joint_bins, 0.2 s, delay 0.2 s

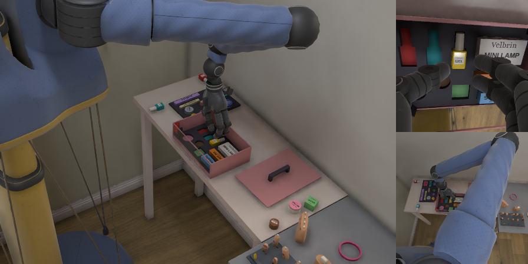R joints 85 33 -124 112 -66 -18 -95, 583 -217 82, -2 -16 -99, -12 -98 16, 31, tips 0 -28 177, 15 25 179, -15 25 178. Torso joints 927. Camera -453 -1245 1325, 51 56 -65, 76 -65 4

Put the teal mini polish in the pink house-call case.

134 126 128 134 127 132 134 55 128 128 128 128 128 128 128 128 128 128
